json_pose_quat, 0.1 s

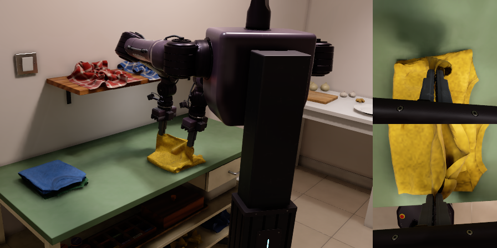R 415 92 891, 11 12 -99, 56 -83 -4, 3. L 565 189 891, 10 7 -99, 55 -83 0, 3. Base. Camera -1006 477 1492, 91 -23 -33, -23 -97 4
{"right": {"position": [0.415, 0.092, 0.891], "rotation": [0.040, -0.954, -0.288, -0.068], "gripper": 0.003}, "left": {"position": [0.565, 0.189, 0.891], "rotation": [0.018, -0.956, -0.289, -0.056], "gripper": 0.003}, "base": [0.000, 0.000, 0.000]}

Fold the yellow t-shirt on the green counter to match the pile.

{"right": {"position": [0.416, 0.090, 0.891], "rotation": [0.041, -0.954, -0.288, -0.068], "gripper": 0.000}, "left": {"position": [0.566, 0.187, 0.891], "rotation": [0.020, -0.956, -0.288, -0.056], "gripper": 0.000}, "base": [-0.004, 0.006, 0.000]}
